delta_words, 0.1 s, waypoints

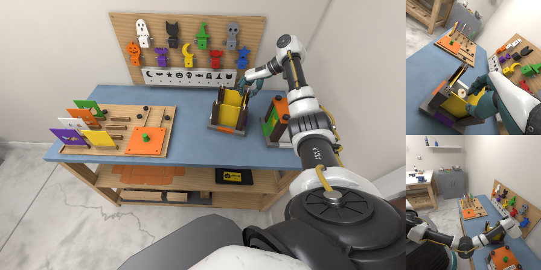R 203 453 610, -12 99 2, -97 -12 22, 26, tips 15 26 124, 23 67 125, 6 68 125, -10 40 66, -21 39 59. Base. Head -29 49. Camera 641, 1 78 63, 100 -1 0

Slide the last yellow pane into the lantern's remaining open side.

R right 0 tipaway 0 open 1t500499500i500501500m500501500r500500500l500500499 B497502532 E500499
